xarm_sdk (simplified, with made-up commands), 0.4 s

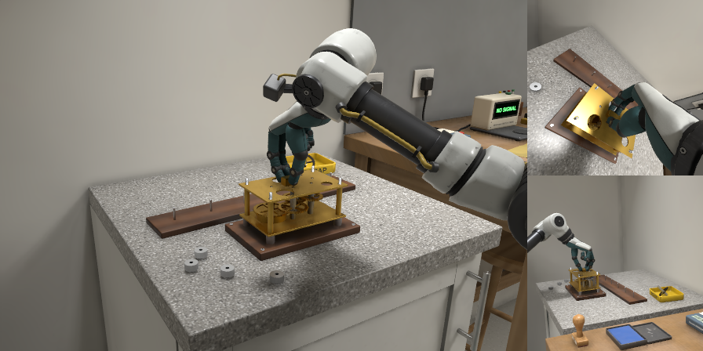R 513 -361 974, -1 -5 -100, 88 -48 1, 9, tips 16 37 123, 23 61 125, 6 61 124, -10 43 56, -22 42 50. Base. Camera 200 306 1227, 45 -83 -32, -88 -48 0
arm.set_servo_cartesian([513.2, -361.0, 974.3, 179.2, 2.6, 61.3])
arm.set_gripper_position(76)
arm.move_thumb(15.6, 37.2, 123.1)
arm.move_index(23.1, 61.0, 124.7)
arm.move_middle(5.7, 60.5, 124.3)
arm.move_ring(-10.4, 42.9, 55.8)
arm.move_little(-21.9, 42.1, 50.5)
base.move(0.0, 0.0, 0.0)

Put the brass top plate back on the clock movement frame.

arm.set_servo_cartesian([513.1, -361.0, 974.4, 179.2, 2.6, 61.3])
arm.set_gripper_position(138)
arm.move_thumb(15.6, 32.8, 123.1)
arm.move_index(23.3, 65.1, 124.8)
arm.move_middle(5.8, 64.6, 124.5)
arm.move_ring(-9.8, 43.3, 55.7)
arm.move_little(-21.2, 41.3, 51.0)
base.move(-0.2, 0.1, 0.0)
